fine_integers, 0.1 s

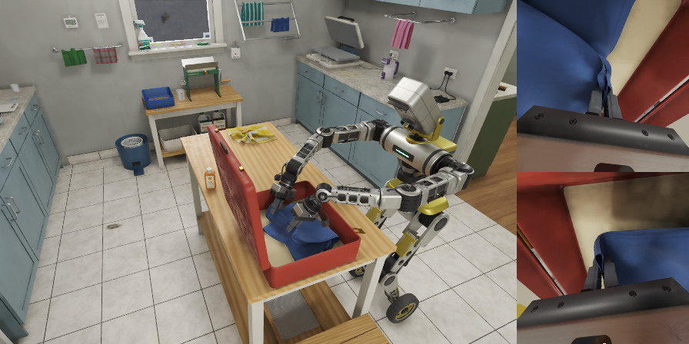R 702 -78 925, 53 20 -82, -82 -11 -56, 7. L 688 40 925, 51 -19 -84, 86 12 50, 6. Base. Camera 1182 827 1818, -34 -76 -56, -91 41 -1
70237,-7801,92541,-19816,16656,-3986,681,68761,4042,92528,17685,18903,2970,598,0,0,0

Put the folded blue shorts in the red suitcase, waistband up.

70615,-7653,92627,-19711,16535,-4159,1981,69098,4099,92616,17599,18769,3139,1998,7,-2,-3
